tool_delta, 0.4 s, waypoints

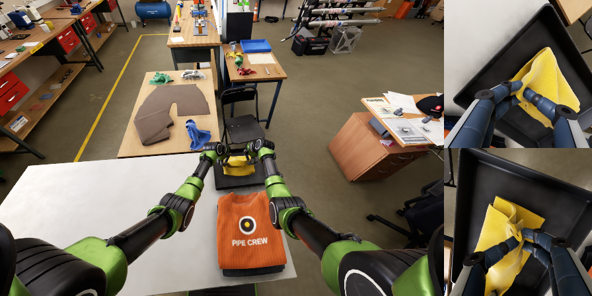R 164 866 583, -3 100 3, 51 4 -86, 1, tips 0 -6 140, 12 13 146, -12 11 145. L 14 861 561, 5 100 5, 66 -7 75, 0, tips 0 15 143, 12 -1 145, -12 2 144. Base. Head 0 52. Camera 952, 0 79 62, 100 0 0

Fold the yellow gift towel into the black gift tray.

R494517540500500501499t500518490i500478490m500480490 L488485543500500500500t500473486i500521487m500519488 B500500500 E500500
